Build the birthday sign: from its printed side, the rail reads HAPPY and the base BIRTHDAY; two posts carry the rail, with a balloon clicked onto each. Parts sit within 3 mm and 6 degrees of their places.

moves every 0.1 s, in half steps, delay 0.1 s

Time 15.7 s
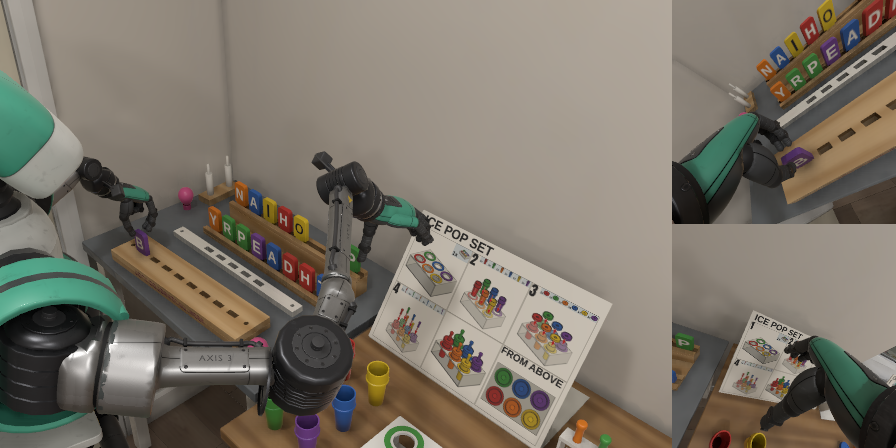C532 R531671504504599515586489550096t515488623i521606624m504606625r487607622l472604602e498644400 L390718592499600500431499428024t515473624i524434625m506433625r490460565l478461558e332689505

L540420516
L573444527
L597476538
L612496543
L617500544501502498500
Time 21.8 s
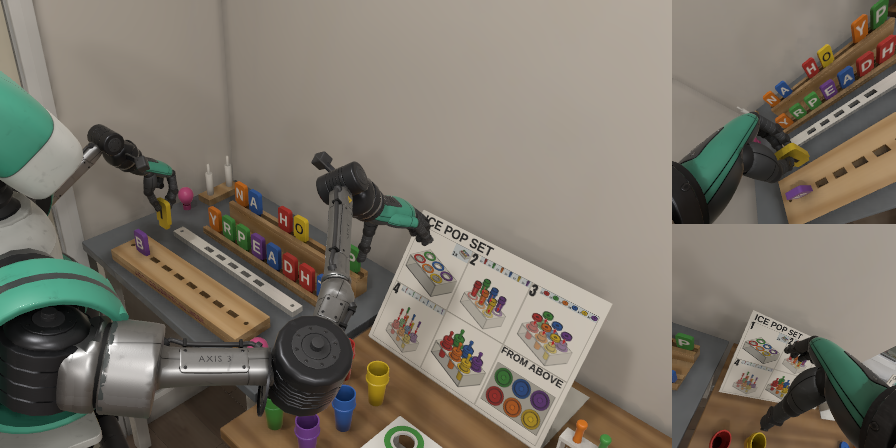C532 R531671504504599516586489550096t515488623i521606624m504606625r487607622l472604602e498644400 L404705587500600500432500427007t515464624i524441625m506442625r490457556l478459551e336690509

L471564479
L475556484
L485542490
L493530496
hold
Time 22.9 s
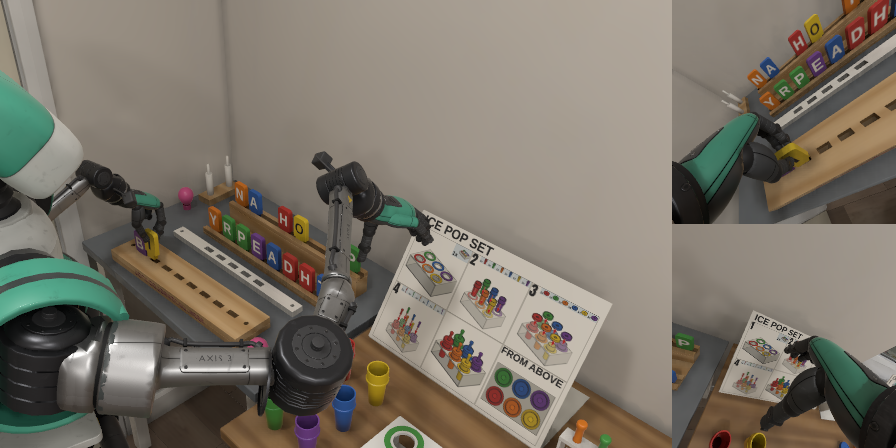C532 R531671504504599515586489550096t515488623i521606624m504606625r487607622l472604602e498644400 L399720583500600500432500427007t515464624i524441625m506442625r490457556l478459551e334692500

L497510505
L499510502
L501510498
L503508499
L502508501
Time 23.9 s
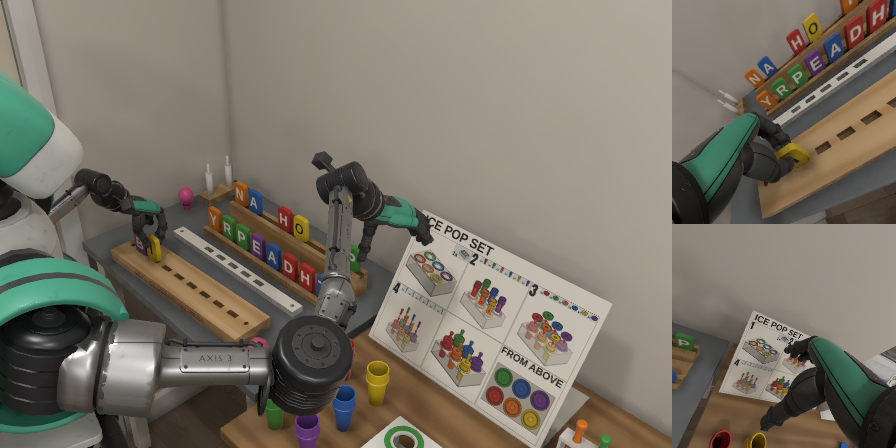C532 R531671504504599515586489550096t515488623i521606624m504606625r487607622l472604602e498644400 L399725584503600500431502428007t515464624i524441625m506442625r490457556l478459551e334693499

Lt500487496i498508497m500507497
hold
hold
L500506500
L500512500t501489497i499505498m499506498
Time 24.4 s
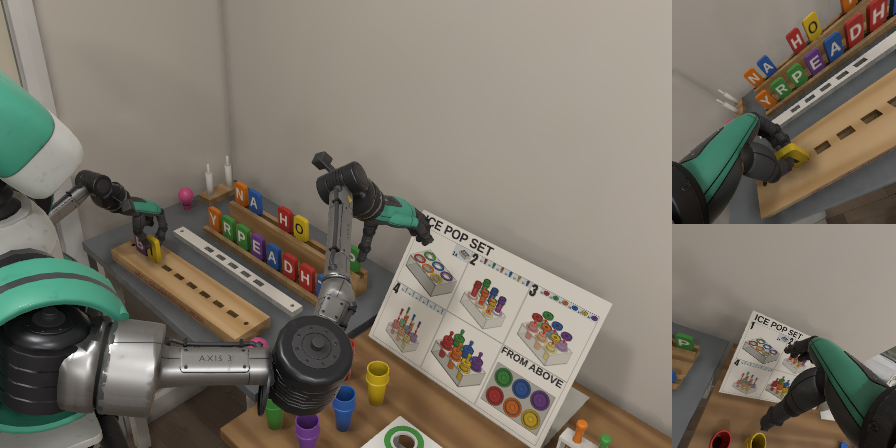C532 R531671504504599515586489550096t515488623i521606624m504606625r487607622l472604602e498644400 L399726584503600500431502428007t514464624i523442625m507442625r490457556l478459551e334693498

Lt500496499i500502499m500502499
Lt500501500i500499500m500499500
L500504500t500501500i500498500m500498500
L500504500t500502500i500498500m500498500
Lt500502500i500497500m500497500
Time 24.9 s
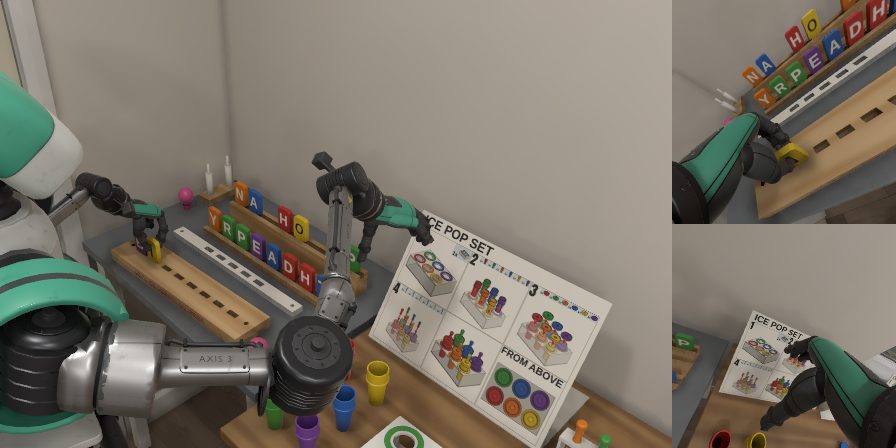C532 R531671504504599515586489550096t515488623i521606624m504606625r487607622l472604602e498644400 L399727584503600500431502428011t514466624i523440625m506440625r490457556l478459551e334693498

Lt500506500i500494500m500494500r500501501l500501501
Lm500494500r500501502l501502503
Lt501505500r500502506l501502505
Lm500498500r500501504l500501503
L500496500l500500502
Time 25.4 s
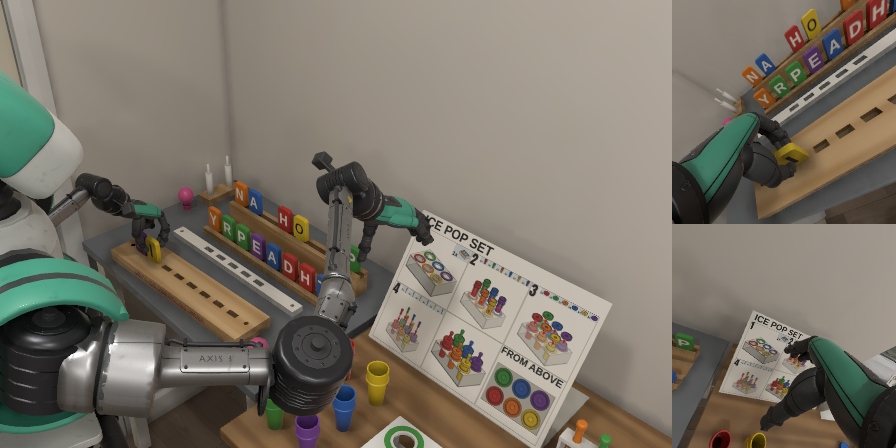C532 R531671504504599515586489550096t515488623i521606624m504606625r487607622l472604602e498644400 L399727584503600500431502428024t515473624i523434625m506434625r490459561l478461555e334693498

L500484500r500502503l500500502
L500470500
L500452500r500501503
L506446506r500500502l501500502
L538458529
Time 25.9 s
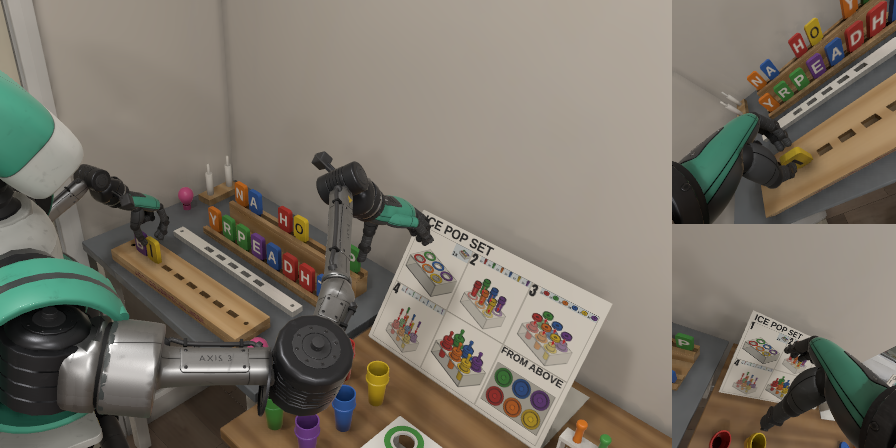C532 R531671504504599515586489550096t515488623i521606624m504606625r487607622l472604602e498644400 L399720584503600500431502428024t515473624i523434625m506433625r490461564l478461557e334692499

L574480554499500502500r500499501
L595494570r500499501l500500501
L598500574501500503500r500499501
L599500572
L597498571502500501500
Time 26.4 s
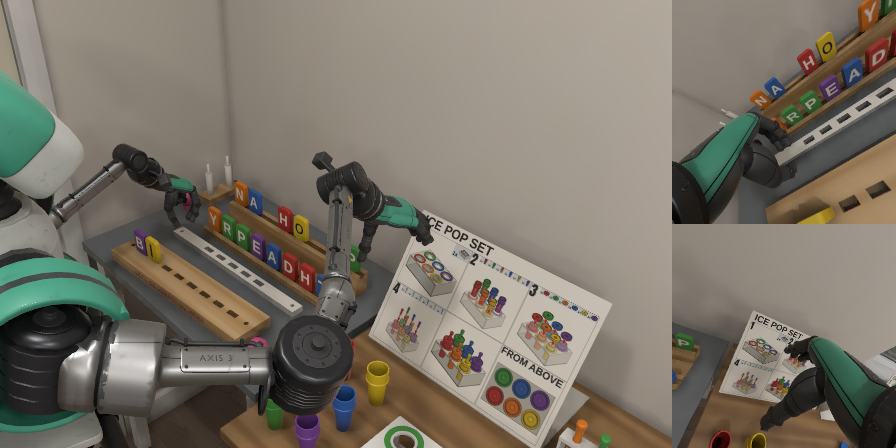C532 R531671504504599515586489550096t515488623i521606624m504606625r487607622l472604602e498644401 L420717601501600499431500428025t515473624i523434625m506433625r490460566l478461559e350688521

L596502568502500501500
L589506566
L565516546
L536522525503500499500
L513518506
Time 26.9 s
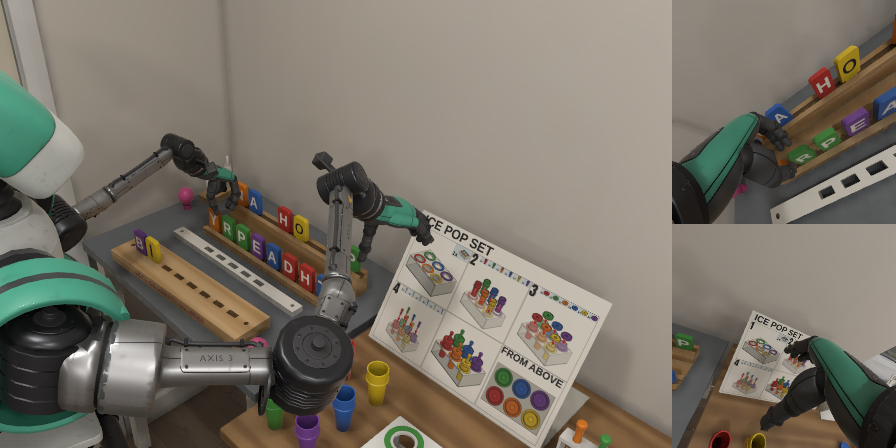C532 R531671504504599515586489550096t515488623i521606624m504606625r487607622l472604602e498644401 L438719614500600499431499428025t515473624i523434625m506433625r490460566l478461559e369682532

hold
hold
L500500500
hold
hold
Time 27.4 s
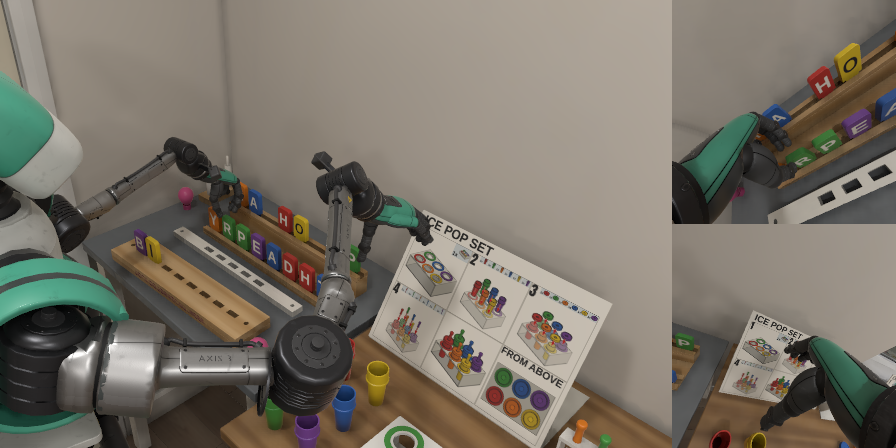C532 R531671504504599515586489550096t515488623i521606624m504606625r487607622l472604602e498644400 L439720614500600500431500428025t515473624i523434625m506433625r490460566l478461559e369682532

hold
hold
L500510500
L503522499
L503530499
L503530499
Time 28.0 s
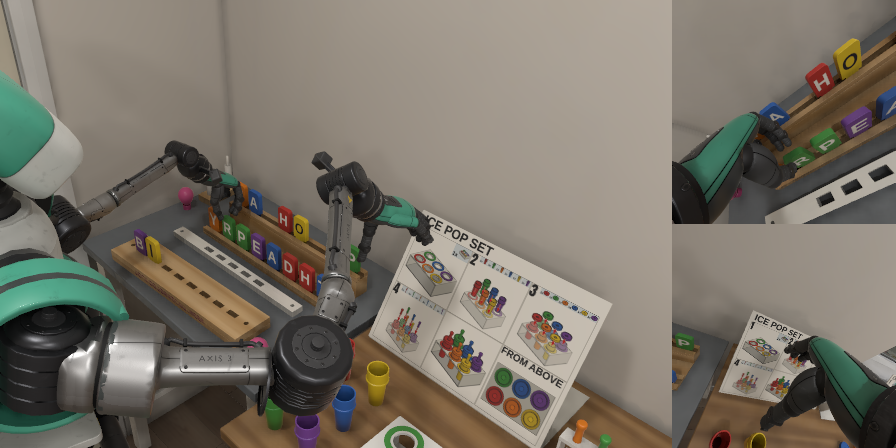C532 R531671504504599515586489550096t515488623i521606624m504606625r487607622l472604602e498644400 L439724614500600500431500428025t515473624i523434625m506433625r490460566l478461559e370683532

L500528500
L500524500
L500514500
hold
hold
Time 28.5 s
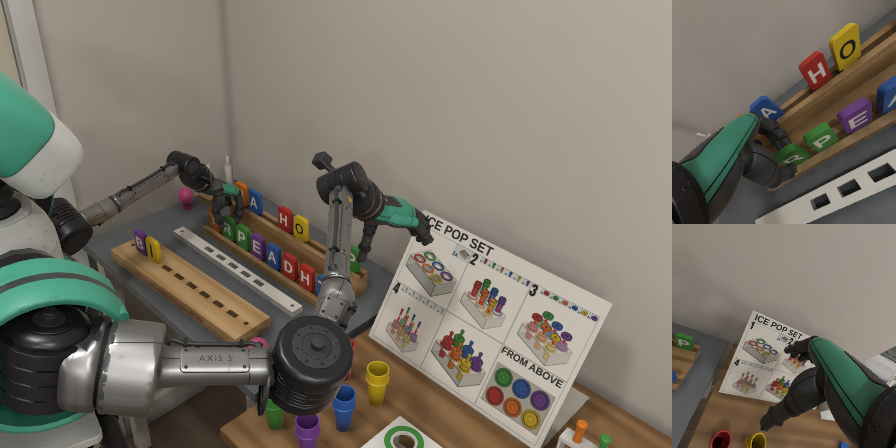C532 R531671504504599515586489550096t515488623i521606624m504606625r487607622l472604602e498644400 L439729615500600500431500428025t515473624i523434625m506433625r490460566l478461559e370683531

Lt500497500i500501501m500503500
Lt500495500i500503501m500505500
Lt500495500i500504500m500505500
Lt500495500i500506500m500505500
Lt500496500i500506500m500505500
Lt500496500i500505500m500505500
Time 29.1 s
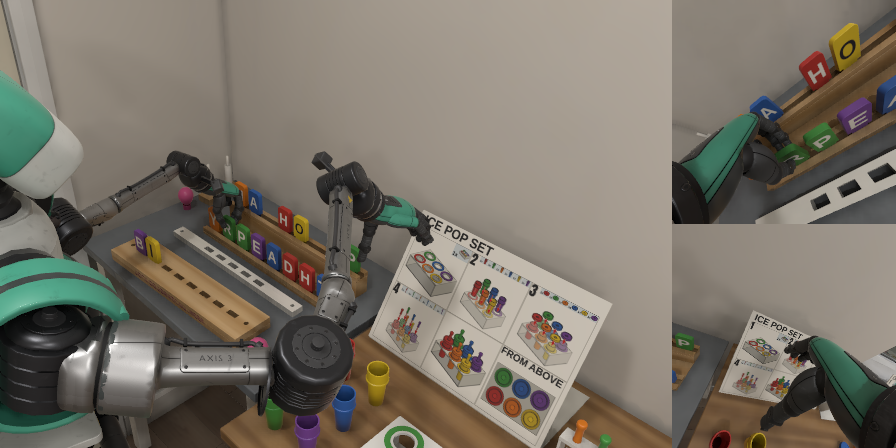C532 R531671504504599515586489550096t515488623i521606624m504606625r487607622l472604602e498644400 L439729614500600500431500428013t515467624i523439626m506440625r490460566l478461559e370683531

Lt500496500i500506500m500505500
Lt500499499i500502499m500501499
Lt500493497i499504498m500503498r500500499
Lt501486495i499505497m499505497r500500497l501500497
L498498499t502483494i499507497m499507497
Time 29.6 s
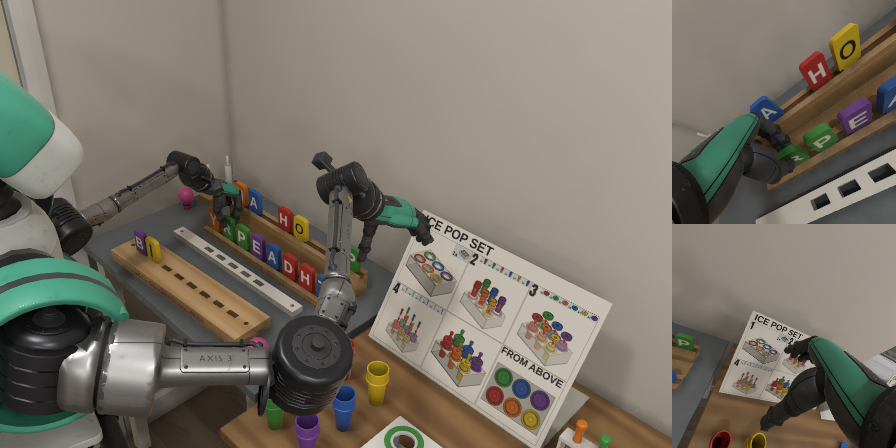C532 R531671504504599515586489550096t515488623i521606624m504606625r487607622l472604602e498644400 L439729615500600500431500428008t515466624i523443625m506443625r490460565l479461559e370683531

L498484499t502484495r500500497
L498468499r500500497l501500498
L498446496l501500498
L491436487r500500497l500500498
L472450458r500500497l500500498
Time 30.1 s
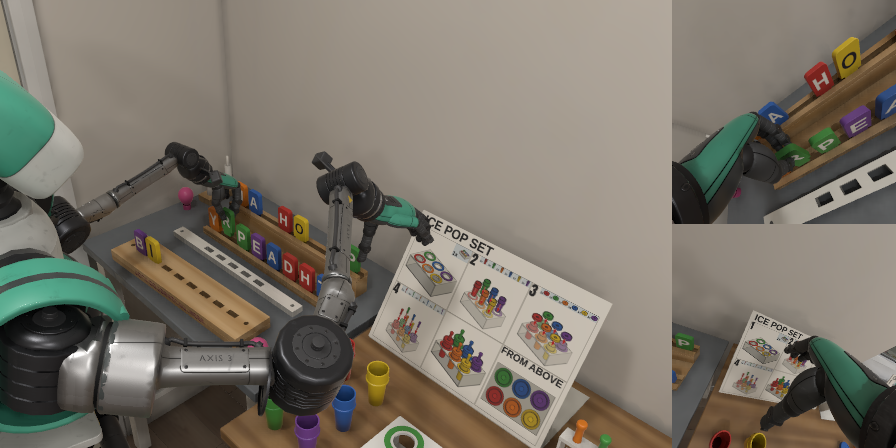C532 R531671504504599515586489550096t515488623i521606624m504606625r487607622l472604602e498644400 L438719613500600500431500428007t515465624i524443625m506442625r490460561l479461555e368683532

L449474427e433532457
L433492408r500499498l500499498
L431496404497498501500
L431500404
L433502408r500499499l500499499
